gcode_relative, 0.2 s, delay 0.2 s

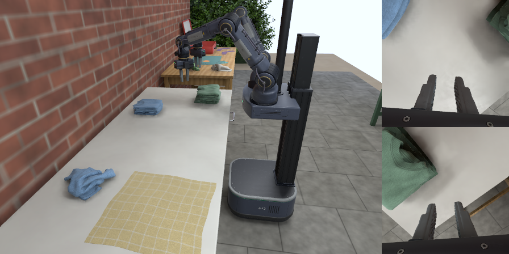R 510 -266 1019, 0 0 -100, 82 -57 0, 27. L 540 94 1020, 0 0 -100, -82 -57 0, 27. Base. Camera 234 1561 1457, 16 -87 -46, -98 -17 -3

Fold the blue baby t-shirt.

T1 G91 G1 X-0.1 Y-0.1 Z0.0
T2 G91 G1 X-0.1 Y-0.1 Z0.0
M100 (base) 0.0 51.3 0.1
